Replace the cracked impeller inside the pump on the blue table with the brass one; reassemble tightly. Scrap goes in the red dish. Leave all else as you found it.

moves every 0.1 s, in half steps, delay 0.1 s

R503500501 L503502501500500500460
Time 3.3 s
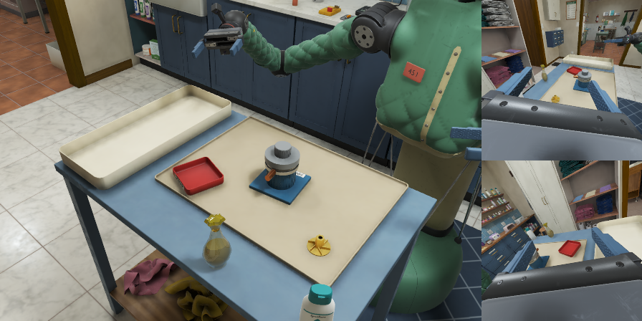C537 R476615526472507404406517529110e542686668 L596604400403507525526526593110e681722399

L496504505498500496460
L486508512496502493460
L472516524491504484460
L457524537487508477479
L446528543485508472500e480442435
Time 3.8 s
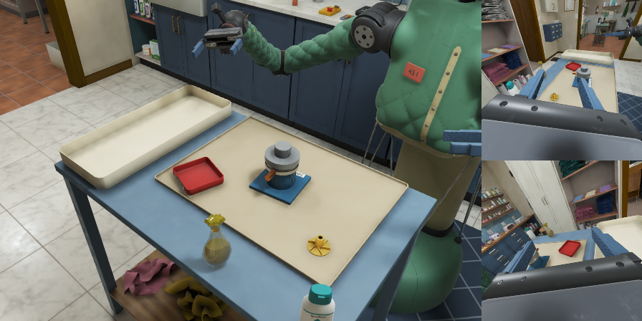C537 R476615527472507404406517529110e542686668 L591607404405516526530528591064e681719395

L440530549484508467500e466432430
L438530553483510466500e454424429
L436530554482510464500e442420432
L437532551481510465500e431420440
L438530550481510465500e421422448
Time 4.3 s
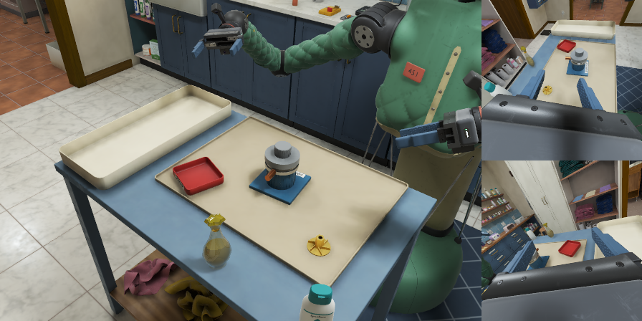C537 R476615526472507404406517529110e542686668 L574614417416547529546530584064e673703379

L438528550482510464500e428410444
L441528551483510466500e445388437
L441528551482510467500e452372433
L440528549482510467500e443368442
L440526549482510464500e429366454
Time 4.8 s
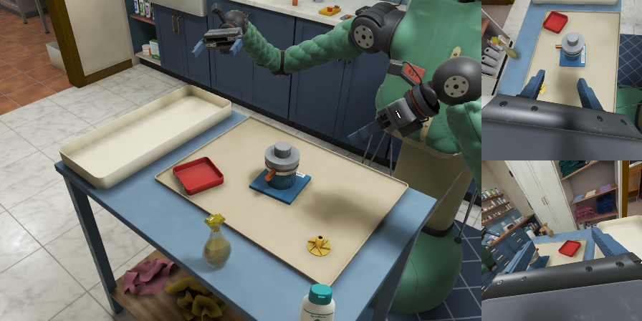C537 R476615526472507404406517529110e542686668 L558622430438574525562527574064e659678365

L440526549483510466500e422368470
L440524549483510466500e413374484
L442524548484510467500e403396503
L442524548484510467500e401396511
L442524548482510467500e400384518
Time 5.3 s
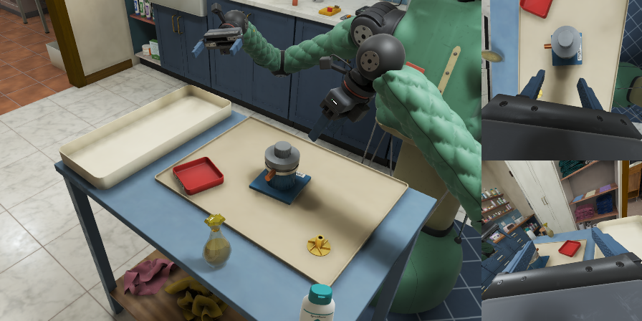C537 R476615527472507404406517529110e542686668 L542628442466592516574516565064e639647358

L444520547482510467500e407372522
L447518545484508470500e413376529
L454518537487508473500e428390531
L464514529490506478500e442406532
L473510522491504484500e455426527
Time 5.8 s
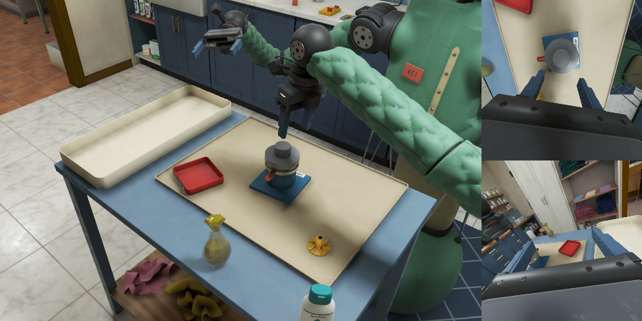C537 R476615527472507404406517529110e541686668 L528634453493600504582503557064e618618364

L484506516494504489500e465450524
L491504509497502495500e482468512
hold
hold
L504500498
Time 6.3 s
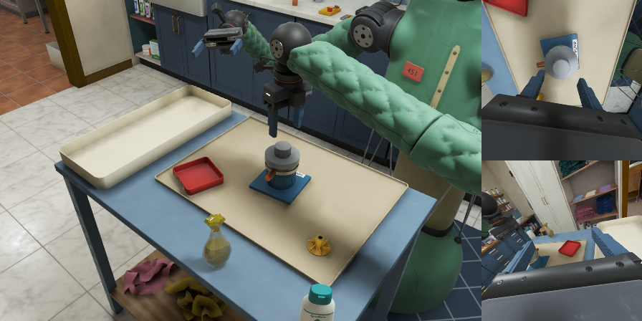C537 R476615526472507404406517529110e542686668 L524635456500600500583500556064e611605368

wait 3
L504502500
hold
L504500500
hold
hold
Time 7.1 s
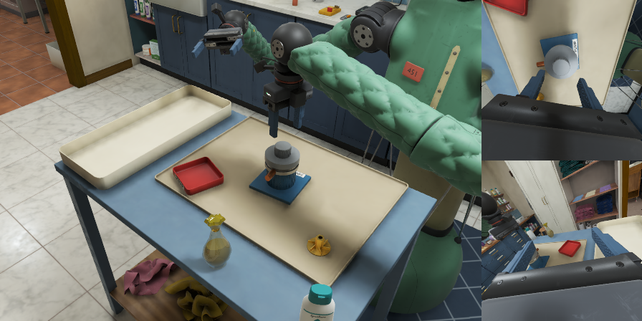C537 R476615527472507404406517529110e542686668 L524635456500600500583500556064e611606368

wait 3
L503502501500530500500e503468501
L503504501500562500500e500462504
L503502501500586500500
L501504502500598500500
L500504500501606502500
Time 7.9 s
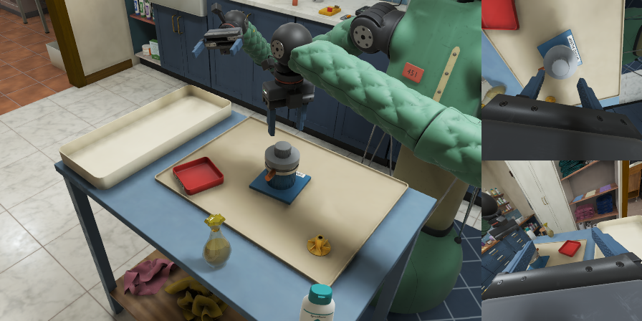C537 R476615527472507404406517529110e542686668 L524635456500600500597500523064e612601368

L502504499501608502500
L503504501500606500500e499476503
L503504501500606500500e497466506
L503500501500606500500
L502506499500606500500
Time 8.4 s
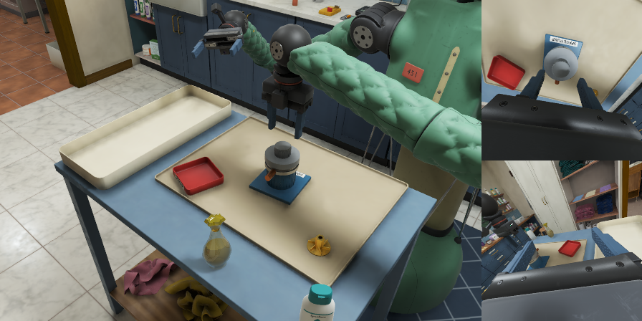C537 R476615526472507404406517529110e542686668 L524636456500600500576500435064e612600368

L500504500500606500500
L500504500500606500500e488514507
L503504501500608500500
L503504501500606500500
L503504501500590500500
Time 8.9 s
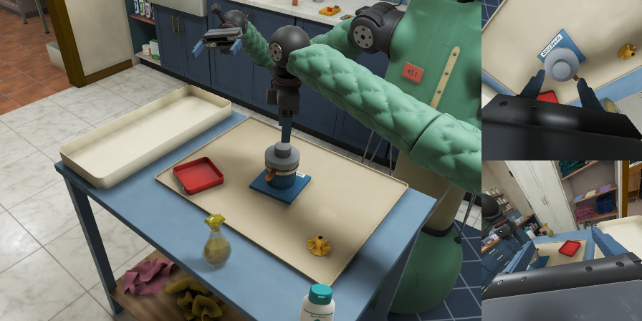C537 R476615526472507404406517529110e542686668 L524637456500600500492500400064e611605368

L500504500500570500500
L502502499500540500500
hold
hold
L503502501
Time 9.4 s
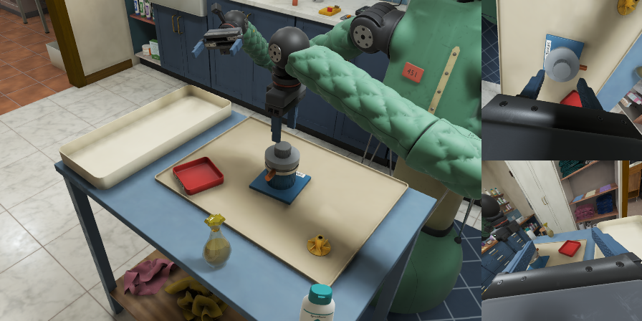C537 R476615526472507404406517529110e542686668 L524637456501600500443500418064e610607368

hold
hold
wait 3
L503512501
L502524499
L504540498
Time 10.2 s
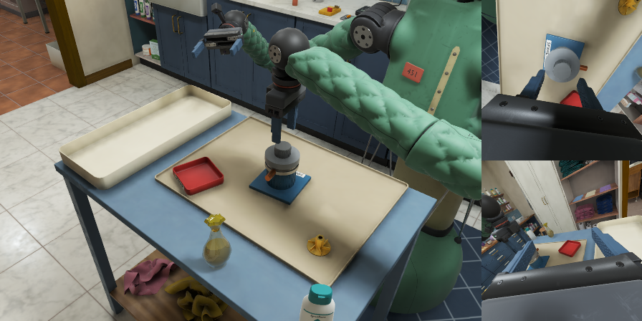C537 R476615527472507404406517529110e542686668 L524639456501600500444500417064e610608368

L504546498
L504546498
L503540501501502502500
L503528501
L502518499
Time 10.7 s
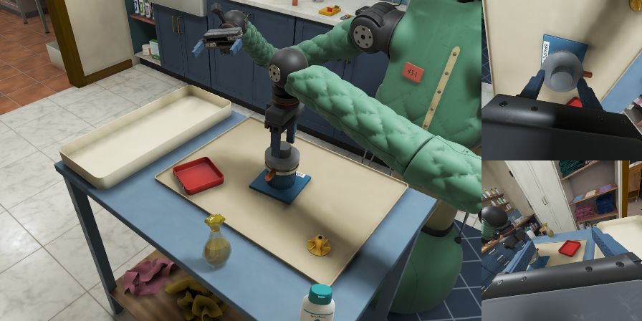C537 R476615526472507404406517529110e542686668 L524650456500600500443500418064e611614367

hold
hold
L503500501500498500460
L503502501500498500460e495492503
L503502501500500500460
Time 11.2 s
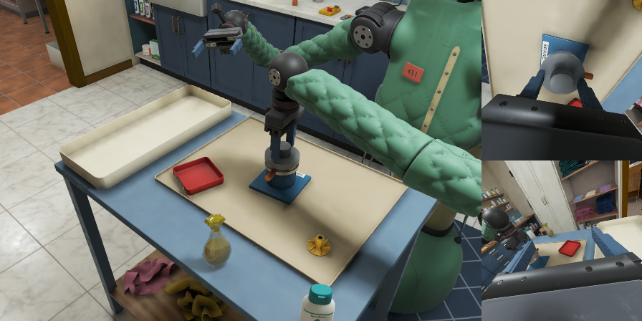C537 R476615527472507404406517529110e542686668 L524651456500600500444500417058e611615367

L502500499500500500460
L503500501500500500490
L503500501500502500490
L503500501500502500490
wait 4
L504500498500480500500
L504500498500458500500
L502500499500438500500
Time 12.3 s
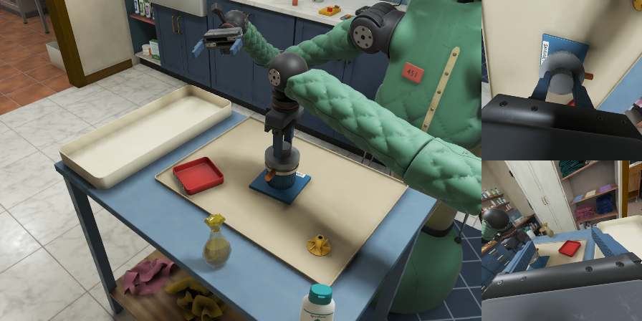C537 R476615527472507404406517529110e541686668 L524651456500600500447500415041e611614367

L503500501500432500500
L503500501498434501500
L503500501500446500500
L502500499500466500500
hold
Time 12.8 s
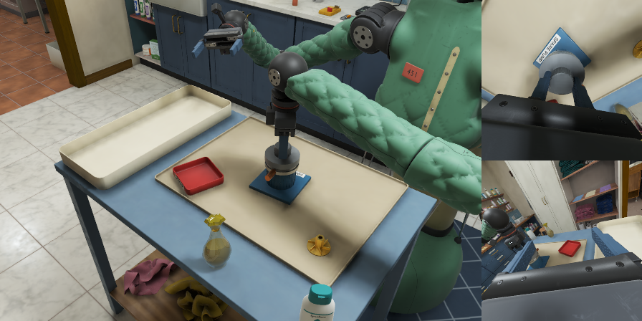C537 R476615526472507404406517529110e541686668 L524651456500600500497500400041e611614367

hold
hold
L504500498498468501500
L504500500498434501500
L504500500500406500500
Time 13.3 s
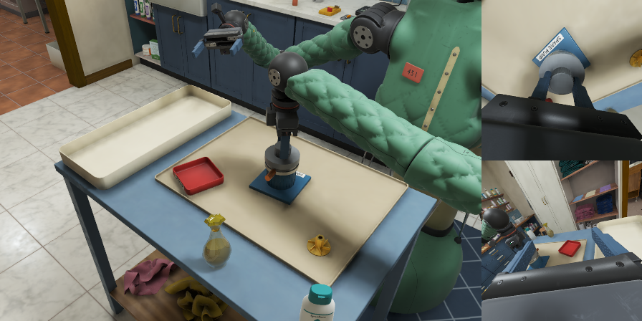C537 R476615527472507404406517529110e541686668 L524651456500600500510500401041e611614367

L503500501500392500500
L504500500500384500500
L504500498500382500500e496488502
Re493492499 L504500498499384498500
L504500500500382500500e492486507
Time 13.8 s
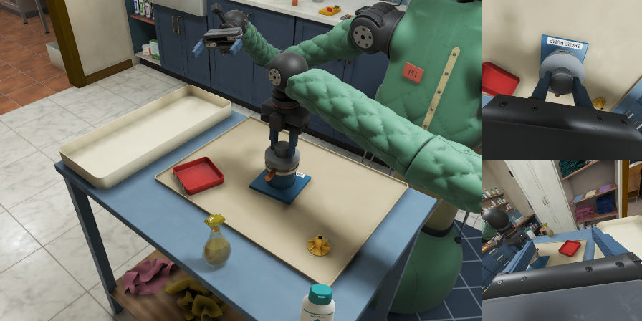C537 R476615527472507404406517529110e542686668 L524651456500600500586500449041e612612367

L503500501499386498500
L504500500499382498500
L504500500500382500500
L504500500500386500500
L504500500500386500500
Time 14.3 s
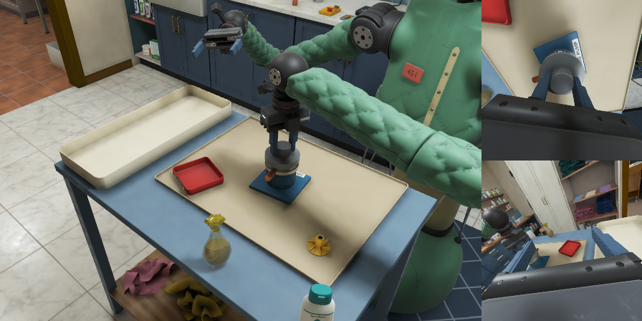C537 R476615526472507404406517529110e541686668 L524651456500600500587500549041e612610367

L504500500500384500500
L504500500502384499500e494486506
L504500500502384499500
L504500500500380500500
L504500500500382500500
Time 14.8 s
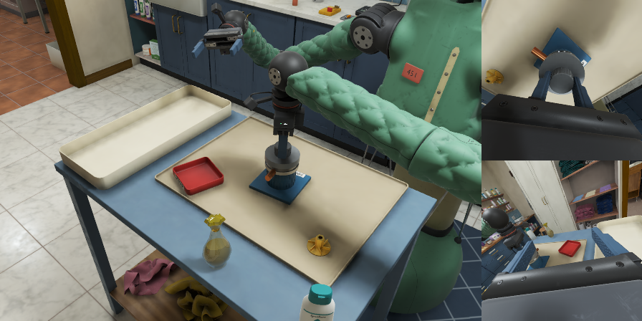C537 R476615527472507404406517529110e541686668 L524651456500600500504500600041e612607367

L503500501502384499500
L503500501500382500500
L503500501500384500500
L503500501500386500500
L504500500500384500500e496480505
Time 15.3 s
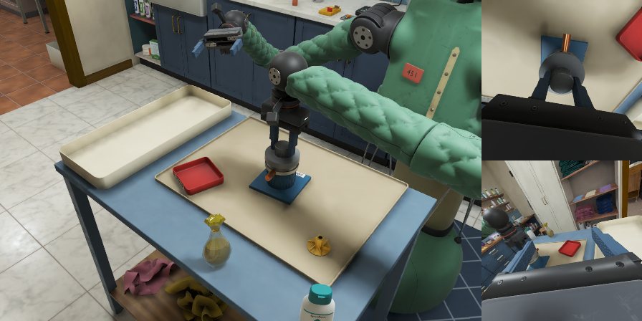C537 R476615526472507404406517529110e541686668 L524651456500600500416500554041e612604367

L504500500501388502500
L504500500500402500500
L503500501500424500511
L503500501500454500500
hold
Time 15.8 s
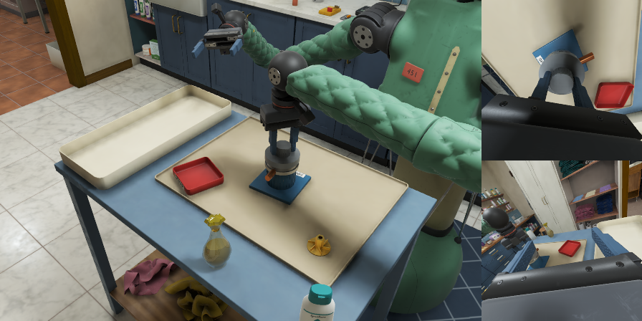C537 R476615527472507404406517529110e542686668 L524650456500600500406500467041e613601367

hold
L502500499500506500500
L502500499501536502500
L504500498501570502500
L504502500500594500500
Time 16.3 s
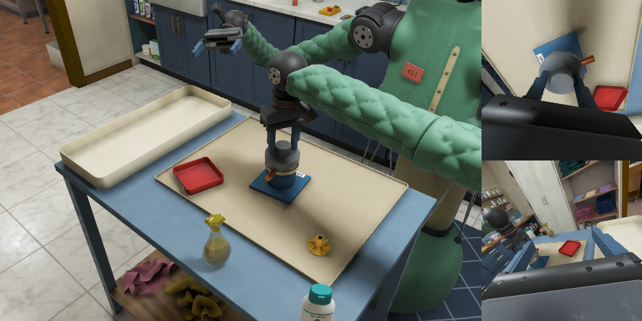C537 R476615527472507404406517529110e542686668 L524650456500600500405500469052e613601367

L503500501500604500500
L501500502500612500500
L502500499500612500500
L502502499500614500500
L502502499501612502500e495508503
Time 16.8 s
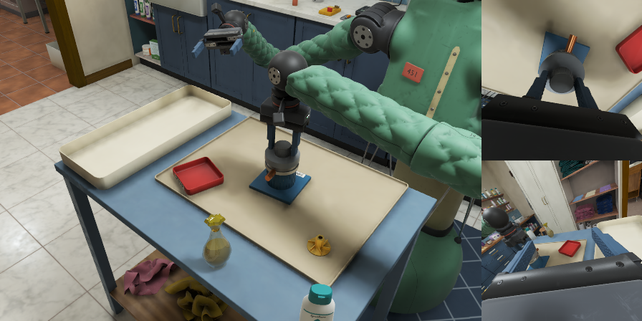C537 R476615527472507404406517529110e542686668 L524650456501600500417500556052e612605367

L503500501501614502500
L504500500501610502500
L503500501500612500500
L502502499498610501500
L502502499500612500500
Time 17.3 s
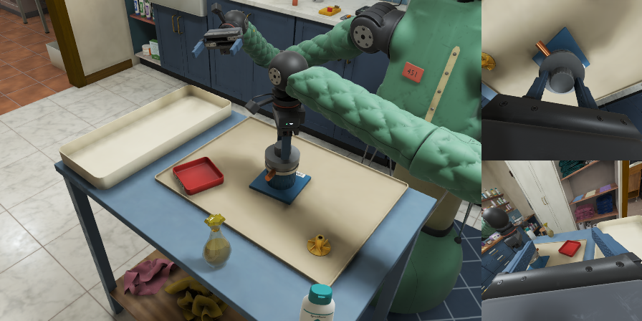C537 R476615527472507404406517529110e542686668 L524650456500600500502500600052e612607367

L504502500500612500500
L503500501500610500500
L503500501500610500500e495500503
L502500499500614500500
L504500498500614500500
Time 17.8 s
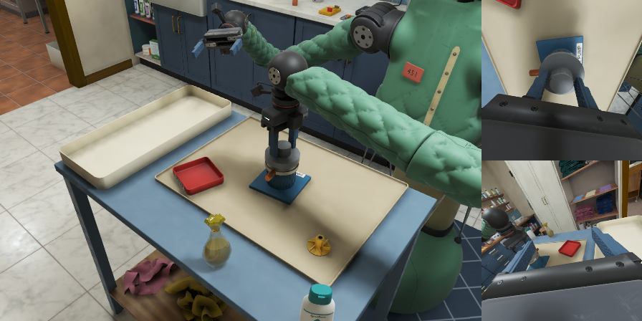C537 R476615526472507404406517529110e542686668 L524650456501600500585500553052e612610367

L503500501500612500500
L502500499500612500500
L502502499500610500500
L504502498500610500500
L503500501500612500500
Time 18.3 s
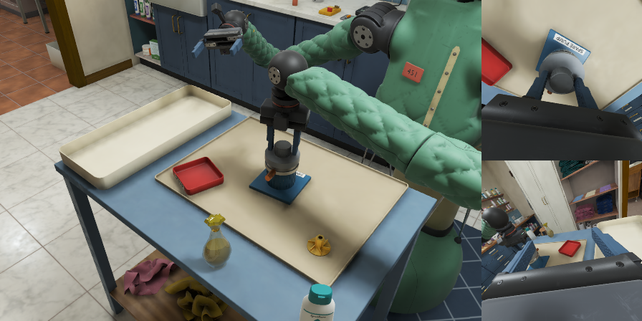C537 R476615527472507404406517529110e542686668 L524650456500600499590500457052e611612367

L503500501500612500500
L503500501500612500500
L502502499500612500500
L502500499500614500500
L503500501500610500500
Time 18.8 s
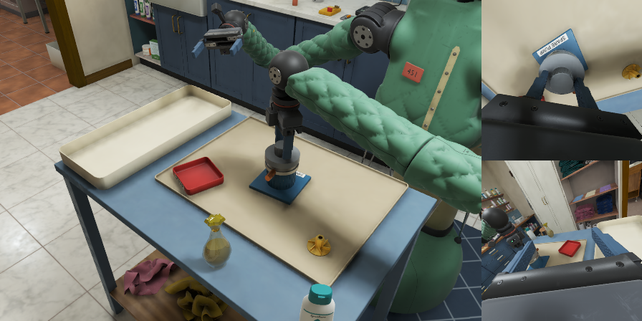C537 R476615527472507404406517529110e542686668 L524650456500600500514500401052e611614367

L503500501500592500500
L503502501500572500500e495498503
L502502499500542500500
hold
hold
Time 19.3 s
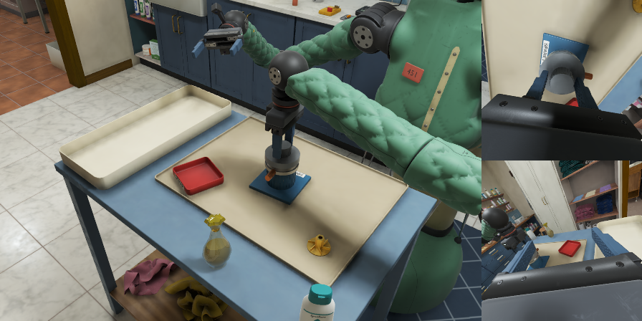C537 R476615527472507404406517529110e542686668 L524650456500600500444500417052e611614367

L504500500500500500460
L504500500500500500460
L503500501500500500460
L502500499500500500460
L503500501500500500490
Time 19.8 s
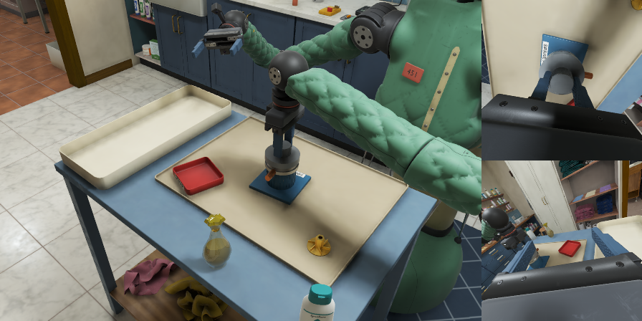C537 R476615526472507404406517529110e542686668 L524650456500600500443500418041e611614367

L503500501500498500490
L503500501500500500490
L503500501500500500500
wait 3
L503500501500468500500
L503500501500436500500
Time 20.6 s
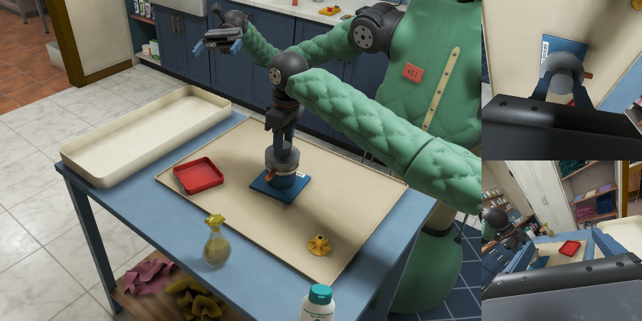C537 R476615526472507404406517529110e542686668 L524650456500600500443500418041e611614367

L502498499500410500500
L502498499500394500500
L502496499500388500500
L502496499500388500500
L502496499500386500500
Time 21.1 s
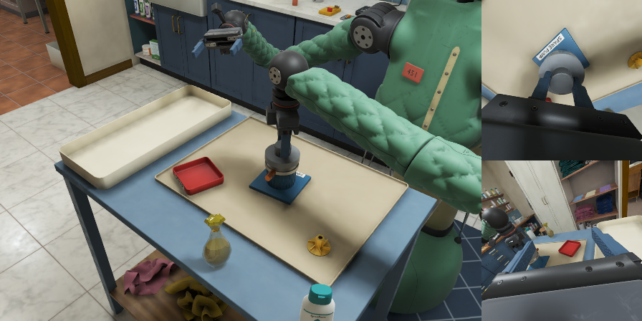C537 R476615527472507404406517529110e542686668 L524650456500600500517500401041e611614367

L502494499500384500500e496486502
L502494499500386500500
L502494499500386500500
L502494499500388500500
L504494498500386500500e494484506
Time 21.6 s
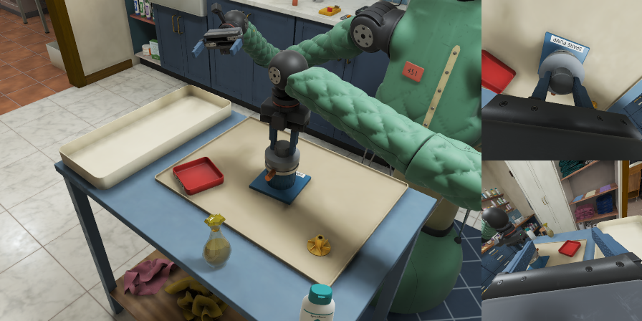C537 R476615527472507404406517529110e542686668 L524650456500600500592500462041e612612367

L504494498500386500500
L504494498500388500500
L504494498500386500500
L504494498500386500500
L504494498500386500500
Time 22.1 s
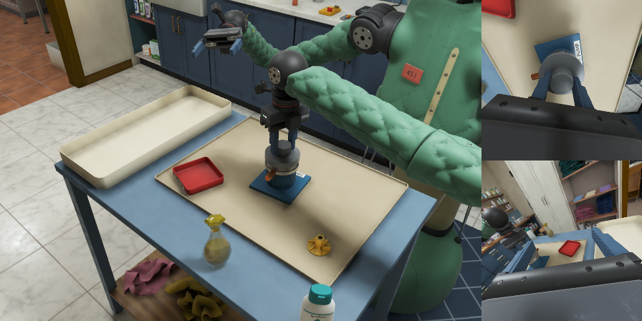C537 R476615527472507404406517529110e541686668 L523650456500600500582500557041e612609367

L504494500500390500500
L504494500500388500500
L504494500500386500500e494478506
L504494500500386500500
L504494500500390500500
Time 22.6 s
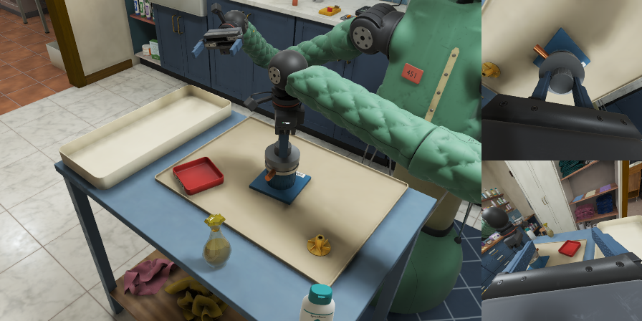C537 R476615526472507404406517529110e541686668 L523650456500600500494500600041e612606367

L504494500500388500500
L504494500500388500500
L504494500500386500500
L504494500500386500500
L503494501500388500500
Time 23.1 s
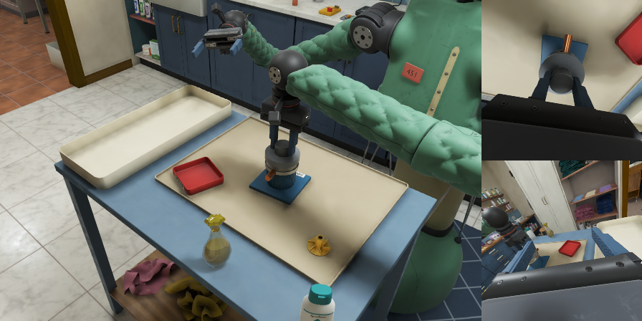C537 R476615526472507404406517529110e542686668 L524650456500600500413500550041e613603367

L503500501500392500500e496480505
L502502499500404500500
L502500499500426500500
L503500501500456500500
L503500501
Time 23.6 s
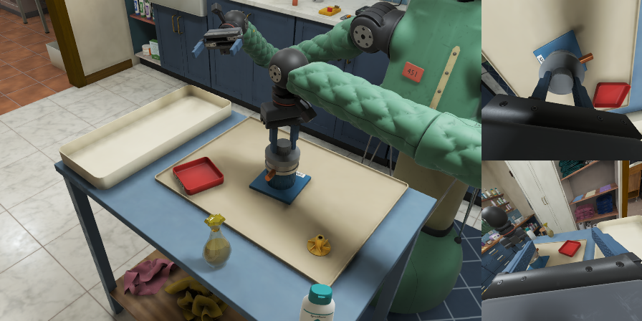C537 R476615527472507404406517529110e542686668 L524649456500600500406500465041e613599367

hold
hold
R512502484506502499460 L502490499
R524504469511502496460 L503478501
R538506445519504494460 L503464501
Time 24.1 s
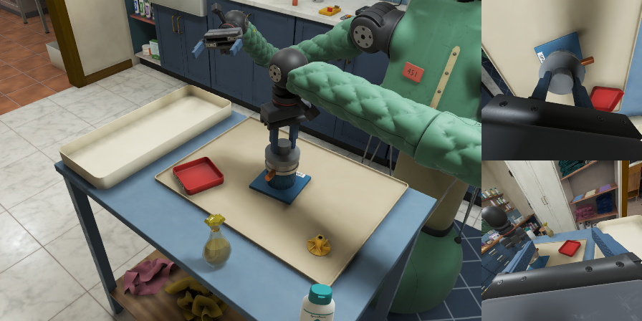C537 R477615525471509405406517530110e541684668 L524648456500600500409500459041e613598367

R548510430527504492460 L504458500
R548510433528504494466 L510460492500502500500
R540512444524504494500e426364506 L517468486500506500500
R537512450519504494500e435352506 L522470481500508500500
R534508454518504495500e440336503 L522472481500510500500
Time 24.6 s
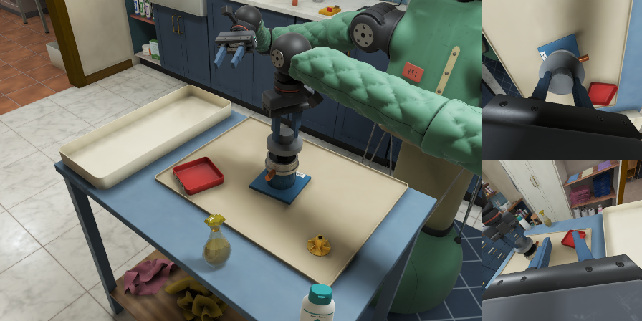C537 R486617510469529409408516537042e524659671 L525639455500600500408500460041e615594367

R526506468514502497500e458352503 L518484483500508500500
R519506480510502497500 L516496487500508500500
R511508492507502496500e491366509 L516502487500506500500
R508506493506502499500 L516500487500506500500
R515506485508500498500e496326497 L517500486501506502500e504502500
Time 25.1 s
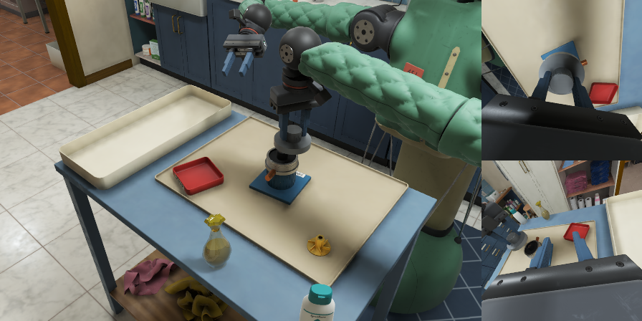C537 R491619503468540414410515541042e515626672 L529636451500600500406500467041e620593364

R521504480508500498500e491340484 L517500486501508502500e512502493
R521506477508500498500e488364474 L517500486500508500500
R516506480508500498500e488398470 L516500484500508500500
R512506484508502498500e488418470 L516502487500506500500
R514506483508502498500e486426467 L516500487500506500500
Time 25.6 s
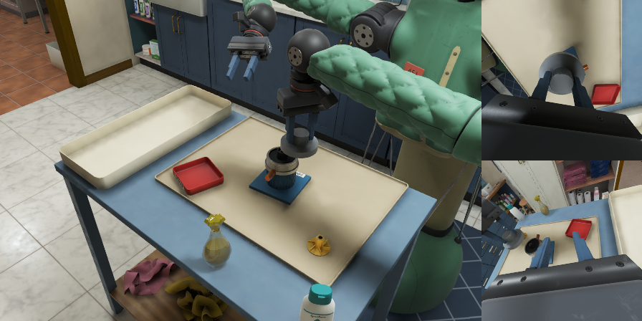C537 R495621498468546417411514542042e514594669 L533636447500600500404500473041e624593362

R522510474510502497500e481408449 L525502479500512500500
R531516460516502496500e470392425 L538508465500518500500
R537520448521504493500e459390401 L547512453500520500500
R544526439526504493500e452402383 L549520452500524500500
R547532436526506493500e448418369 L543536458500528500500
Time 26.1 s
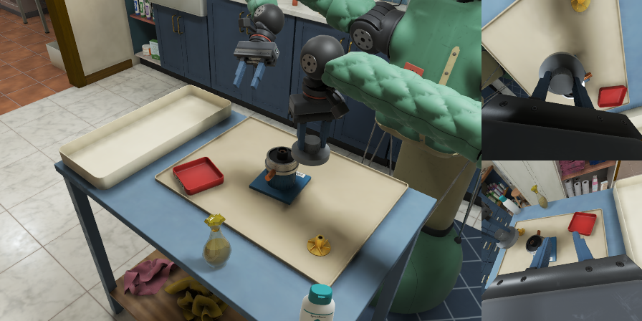C537 R500624489468557424412512546042e507572654 L540637440500600500401500485041e634596357

R551536431527506492500e445430354 L542550461500532500500
R554542427531506490500e443450342 L541564459500534500500
R557544425531506490500e443468335 L543572458500536500500
R556546428531506490500e459464333 L542576461500536500500
R554544432529504491500e478452336 L540574464500534500500
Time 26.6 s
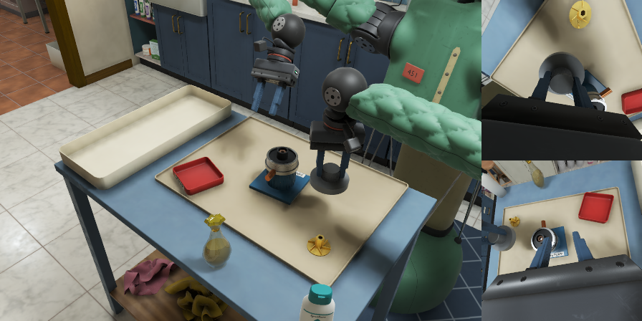C537 R513633471470577444416506554042e494557618 L550651429500600500401500514041e648605351

R544538444524504494500e495454361 L529572475500522500500
R537530455518504495500e500466388 L518568488
R525522470513502495500e502482417 L508558498
R515512482507502496500 L503542501
R508508493504502498500 L499528503
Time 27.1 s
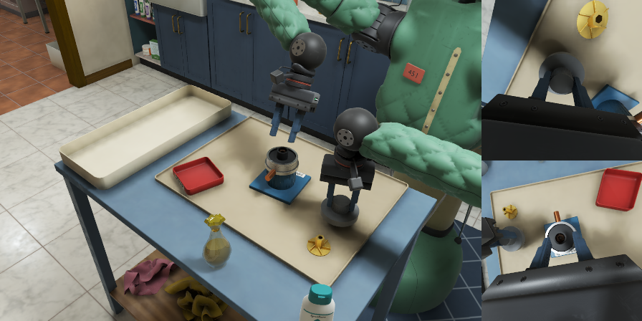C537 R523642457474588461418500557042e491547586 L556668423500600500405500530041e657615348

L501520502
L501512502
hold
hold
R500500500
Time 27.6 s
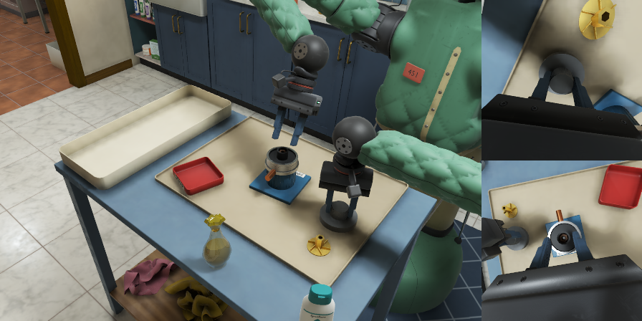C537 R524643456474589463418500558042e491546582 L556672423500600500405500530041e657617348

hold
hold
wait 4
R502502504
hold
hold
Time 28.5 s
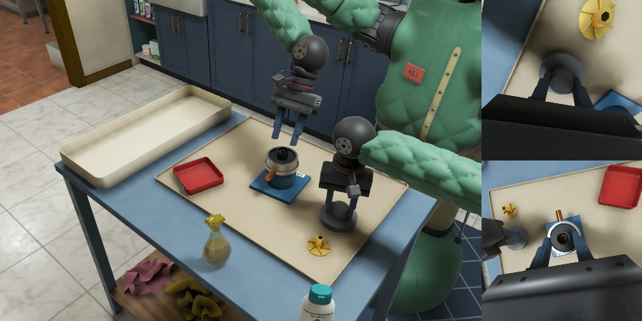C537 R524643456474589463418500558042e491546583 L556672423500600500405500530041e657617348

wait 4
R503514501
R502528499
R500540500
R501540502
R501532502
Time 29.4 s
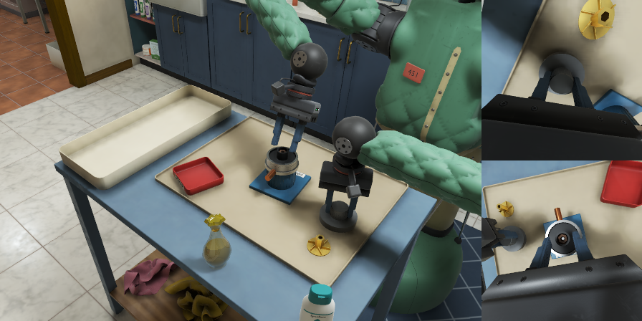C537 R524649456474589463418500558042e490548581 L556672423500600500405500530041e657617348

R503522501
R503510501
R501504502
hold
R501500502500498500482 L503508501500500500517
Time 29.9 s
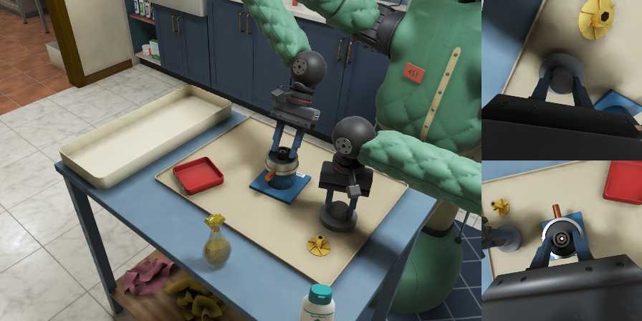C537 R524653456474589463418500558042e489550579 L556672423500600500405500530041e657617348

hold
hold
L501500502
hold
hold
hold
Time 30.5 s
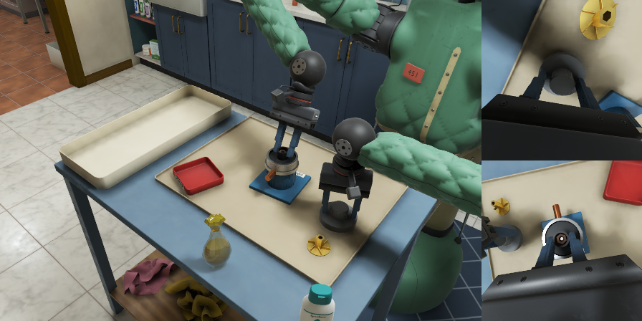C537 R524653456474589463418500557028e489550579 L556673423500600500405500530058e657617348

hold
hold
hold
L499502503
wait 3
R503488501e500500500 L503500501500530500500
R503470501e504494507 L503500501500562500500
